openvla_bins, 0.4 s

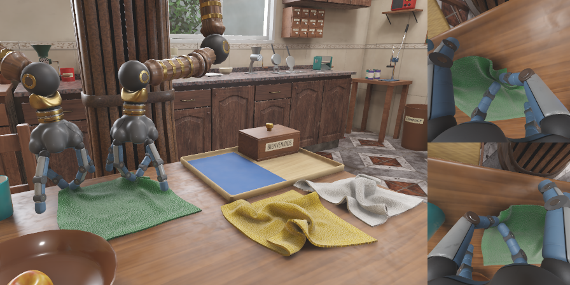R -391 115 799, 10 95 30, 99 -6 -14, 2, tips 0 -12 174, 115 0 177, 0 9 173, -116 0 177. L -230 96 857, -6 97 23, 56 -16 81, 6, tips 0 15 175, 115 0 177, -3 -10 174, -116 0 177. Base. Camera 389, 0 -95 -30

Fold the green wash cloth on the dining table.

125 129 139 128 131 133 0 128 128 128 128 128 128 128 128 128 128 128 128 127 131 133 133 135 128 0 128 128 128 128 128 128 128 128 128 128 128 128 128 128 128
